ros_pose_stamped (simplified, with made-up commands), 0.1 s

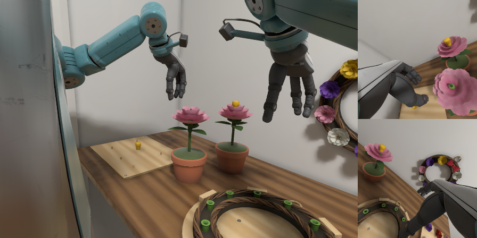R 519 -9 245, 0 0 -100, 100 0 0, 96, tips 15 -12 123, 21 106 124, 4 106 125. L 485 329 242, 0 0 -100, -85 -52 0, 38, tips 15 -19 124, 24 -73 125, 6 -72 126. Base. Camera 109 -232 327, 56 80 -23, 82 -57 3
right_pose: {position: {x: 0.5185, y: -0.0085, z: 0.2450}, orientation: {x: -0.707, y: -0.707, z: 0.000, w: 0.000}}
right_gripper: {position: 0.0960}
right_thumb: {thumb_x: 0.0150, thumb_y: -0.0120, thumb_z: 0.1231}
right_index: {index_x: 0.0212, index_y: 0.1056, index_z: 0.1243}
right_middle: {middle_x: 0.0040, middle_y: 0.1063, middle_z: 0.1253}
left_pose: {position: {x: 0.4852, y: 0.3286, z: 0.2424}, orientation: {x: 0.873, y: -0.488, z: 0.001, w: 0.000}}
left_gripper: {position: 0.0382}
left_thumb: {thumb_x: 0.0152, thumb_y: -0.0193, thumb_z: 0.1244}
left_index: {index_x: 0.0240, index_y: -0.0727, index_z: 0.1254}
left_middle: {middle_x: 0.0065, middle_y: -0.0722, middle_z: 0.1255}
base: {forward: 0.0000, left: 0.0000, turn_left: 0.000}

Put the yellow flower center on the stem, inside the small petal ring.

right_pose: {position: {x: 0.5186, y: -0.0089, z: 0.2448}, orientation: {x: -0.707, y: -0.707, z: 0.000, w: 0.000}}
left_pose: {position: {x: 0.4764, y: 0.3803, z: 0.2244}, orientation: {x: 0.873, y: -0.488, z: 0.001, w: 0.000}}
left_gripper: {position: 0.0223}
left_thumb: {thumb_x: 0.0162, thumb_y: -0.0362, thumb_z: 0.1204}
left_index: {index_x: 0.0230, index_y: -0.0647, index_z: 0.1234}
left_middle: {middle_x: 0.0065, middle_y: -0.0642, middle_z: 0.1225}
